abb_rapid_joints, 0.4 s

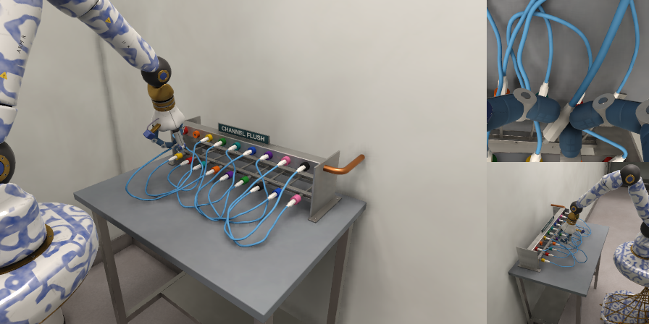R joints -16 25 -10 111 23 30 -87, 551 102 141, 27 16 -95, 21 95 23, 9, tips 0 -16 132, 7 6 130, -9 8 131. Torso joints 551. Base. Camera -45 -648 511, 71 58 -41, 63 -78 0
MoveAbsJ [-16.1,24.7,-9.6,110.7,23.1,29.6,-86.6], vmax, fine, tool0;
g_MoveTo 8.6;
Set_thumb [0.0,-15.6,132.3];
Set_index [7.4,6.0,130.0];
Set_middle [-8.8,7.8,131.0];
Set_torso [551.2];
Set_base [0.0,0.0,0.0];

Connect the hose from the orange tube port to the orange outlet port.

MoveAbsJ [-16.3,35.8,-5.4,95.2,20.9,29.7,-91.3], vmax, fine, tool0;
g_MoveTo 0.0;
Set_thumb [0.0,-8.9,128.5];
Set_index [4.8,2.1,127.0];
Set_middle [-4.7,2.5,127.1];
Set_base [0.1,0.0,0.0];
